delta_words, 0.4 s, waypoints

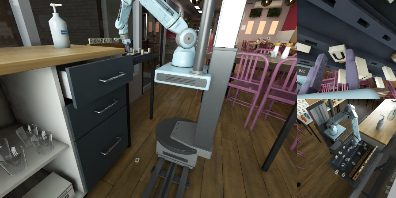R -175 124 1246, 18 98 9, -42 0 91, 36. Base. Camera 982, 1 42 91, 100 -3 0

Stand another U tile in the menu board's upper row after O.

R right 1 down 20 near 2 cw 1 B500500500
